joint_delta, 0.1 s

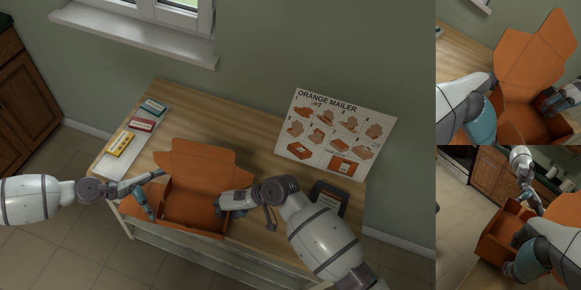R joints 80 51 -72 106 97 -62 -51, 605 -121 867, 0 0 -100, -9 100 1, 4, tips 22 53 151, 30 76 153, 6 78 153. L joints 55 64 -67 113 125 -8 7, 577 102 868, -13 -91 -39, -99 11 6, 119, tips -12 7 146, 27 -160 130, 6 -161 131. Torso joints 485. Base. Camera 224 -156 1823, 55 15 -82, 34 -94 6

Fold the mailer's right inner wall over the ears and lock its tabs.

R502499487495500510495496t503522490i500484494m500493497 L499499501499501499499500t500499500i500500500m500500500 B500500500
